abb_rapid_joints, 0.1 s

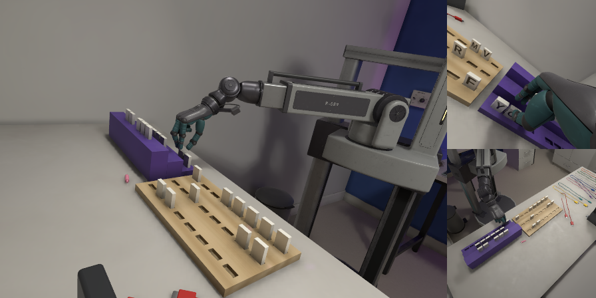R joints 50 88 57 30 -48 -40, 537 -446 898, 18 -4 -98, 91 -36 18, 19, tips 15 30 122, 24 64 123, 7 64 123, -8 29 71, -17 31 63. Torso joints 596. Base. Camera 1192 92 1200, -81 -49 -33, -56 81 17
MoveAbsJ [49.9,87.7,57.2,29.6,-48.4,-40.0], vmax, fine, tool0;
g_MoveTo 18.8;
Set_thumb [15.2,30.1,121.7];
Set_index [24.4,63.5,123.0];
Set_middle [6.8,64.4,123.0];
Set_ring [-8.0,29.4,70.6];
Set_little [-17.3,31.1,62.9];
Set_torso [596.3];
Set_base [0.0,0.0,0.0];

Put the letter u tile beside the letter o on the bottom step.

MoveAbsJ [46.7,90.6,45.1,25.6,-50.6,-34.4], vmax, fine, tool0;
g_MoveTo 19.0;
Set_thumb [14.9,30.1,121.7];
Set_index [23.4,64.1,123.0];
Set_middle [6.1,64.5,123.0];
Set_ring [-9.0,31.4,77.6];
Set_little [-17.3,31.1,67.9];
